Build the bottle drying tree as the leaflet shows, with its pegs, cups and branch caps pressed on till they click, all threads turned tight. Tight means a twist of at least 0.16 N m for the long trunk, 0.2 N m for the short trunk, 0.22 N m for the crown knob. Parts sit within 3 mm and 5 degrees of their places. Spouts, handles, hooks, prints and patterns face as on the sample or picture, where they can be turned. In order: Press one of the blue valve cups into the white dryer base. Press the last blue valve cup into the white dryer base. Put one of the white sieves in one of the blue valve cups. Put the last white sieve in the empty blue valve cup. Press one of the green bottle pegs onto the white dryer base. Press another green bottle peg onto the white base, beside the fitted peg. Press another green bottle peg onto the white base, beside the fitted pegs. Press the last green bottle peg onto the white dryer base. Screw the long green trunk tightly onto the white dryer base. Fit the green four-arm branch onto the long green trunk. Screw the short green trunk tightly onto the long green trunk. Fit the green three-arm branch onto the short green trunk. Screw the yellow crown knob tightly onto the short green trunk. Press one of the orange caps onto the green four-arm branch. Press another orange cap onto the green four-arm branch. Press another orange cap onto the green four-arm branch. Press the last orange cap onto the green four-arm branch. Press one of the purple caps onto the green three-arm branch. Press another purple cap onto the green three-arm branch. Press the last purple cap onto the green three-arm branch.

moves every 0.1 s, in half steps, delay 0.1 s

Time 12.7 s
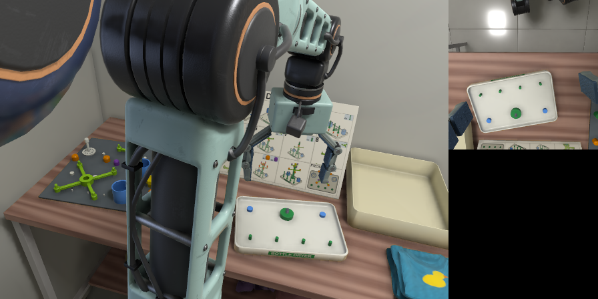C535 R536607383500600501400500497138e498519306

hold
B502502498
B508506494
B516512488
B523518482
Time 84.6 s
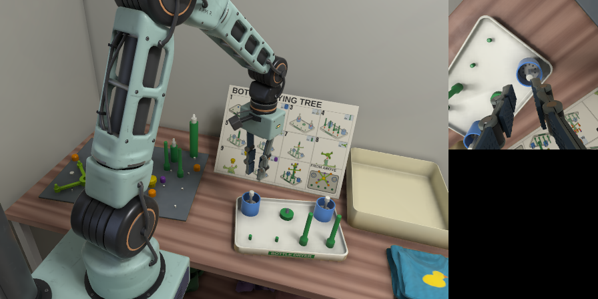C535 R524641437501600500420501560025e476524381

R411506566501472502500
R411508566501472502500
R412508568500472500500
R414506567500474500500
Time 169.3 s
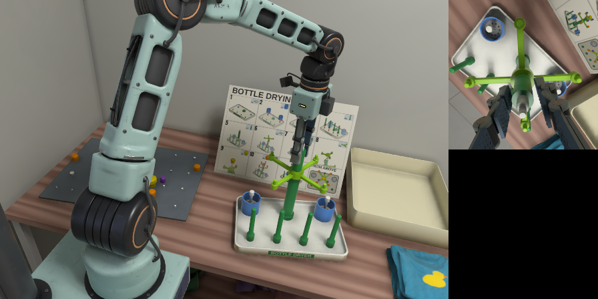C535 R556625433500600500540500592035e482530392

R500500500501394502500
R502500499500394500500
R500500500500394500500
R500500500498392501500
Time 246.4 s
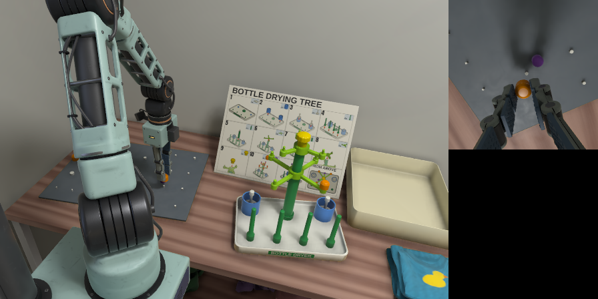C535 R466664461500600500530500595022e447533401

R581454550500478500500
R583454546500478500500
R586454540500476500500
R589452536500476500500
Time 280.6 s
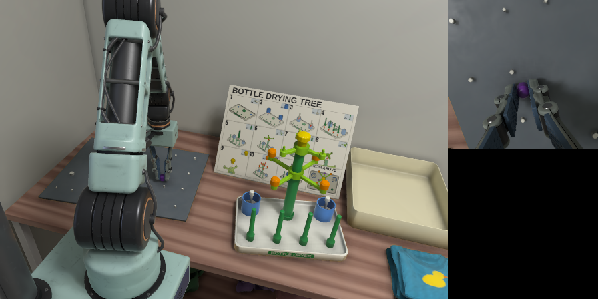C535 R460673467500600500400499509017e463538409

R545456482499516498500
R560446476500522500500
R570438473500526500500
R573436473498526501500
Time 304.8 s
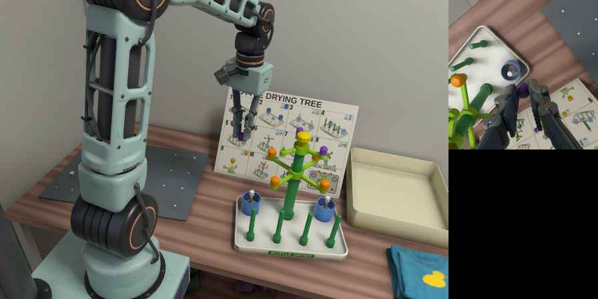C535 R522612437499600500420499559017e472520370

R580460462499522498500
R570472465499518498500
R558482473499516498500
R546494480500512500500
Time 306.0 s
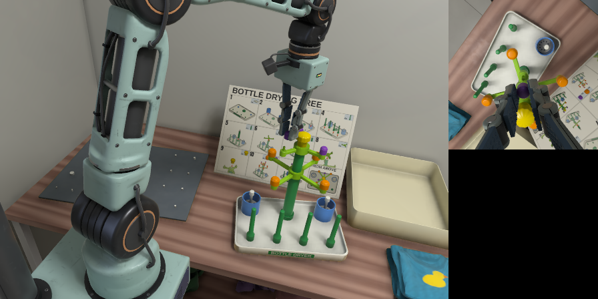C535 R544607426500600500433500574017e477521372

R497520499
R500516500
R500516500
R500518500
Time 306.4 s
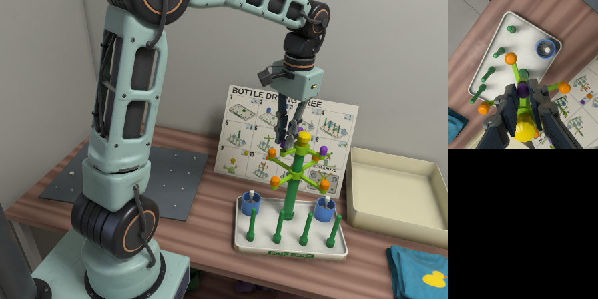C535 R543611426500600501433500574017e477521372

R500520500
R500520500
R500528500
hold
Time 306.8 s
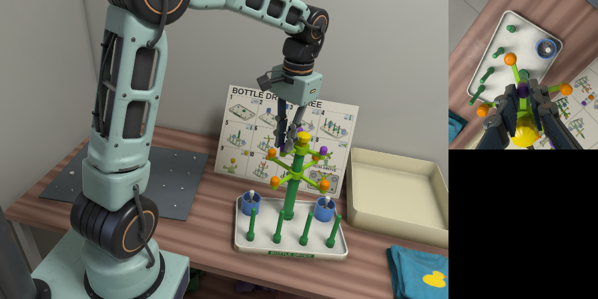C535 R543613426501600502433499574017e477521372

hold
R498512501
R498500501
R498496501
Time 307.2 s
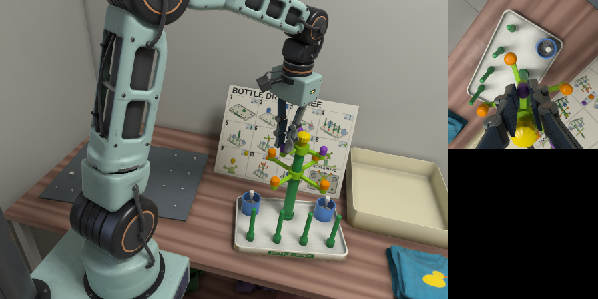C535 R543613426501600501433500574017e477521372

hold
hold
R498496501500500500523
hold
hold
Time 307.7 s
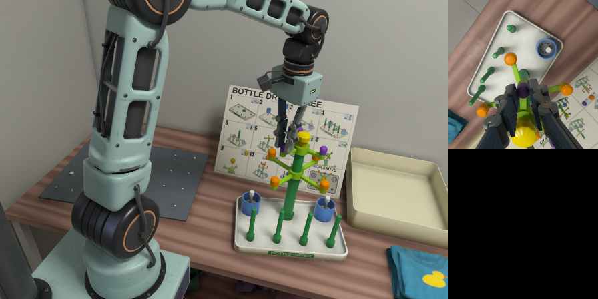C535 R543613426501600501433500574020e477521372

hold
hold
hold
R497490495
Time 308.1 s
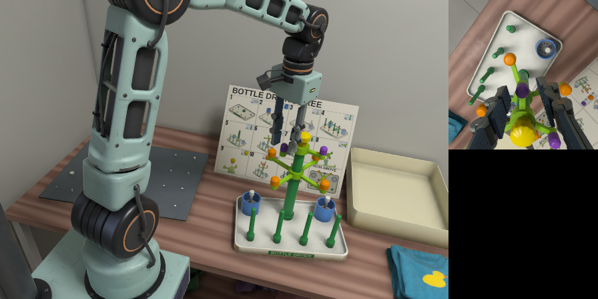C535 R543613426501600501433500574040e477521372

R493470488498500501500
R488452479
R483440475
R481436472
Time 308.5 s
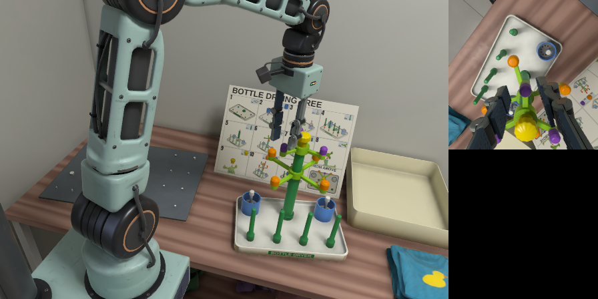C535 R541605423500600500433500574040e474520367

R481440472
R483454475
R485466479
R489478486
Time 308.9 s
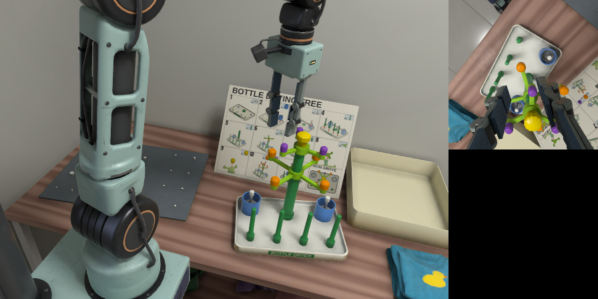C535 R537593417501600500433500574040e469519360

R494490494
hold
hold
hold
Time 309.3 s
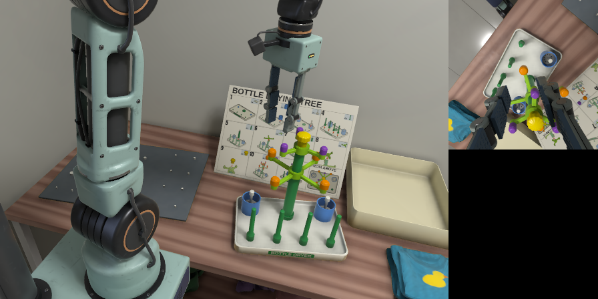C535 R536591416500600500433500574040e469518359

hold
hold
hold
hold
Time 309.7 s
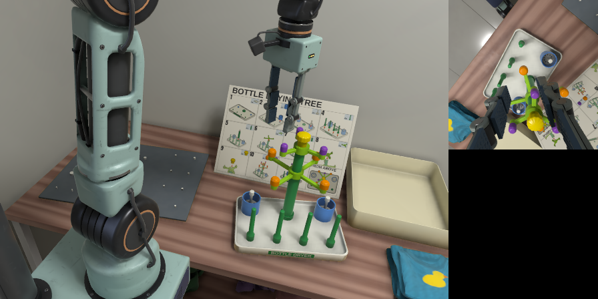C535 R536591416500600500433500574040e469518359

hold
hold
hold
hold
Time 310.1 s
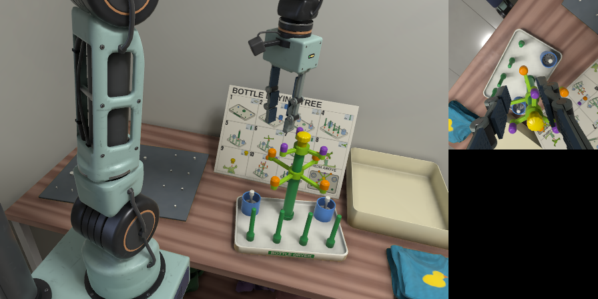C535 R536591416500600500433500574040e469518359

done
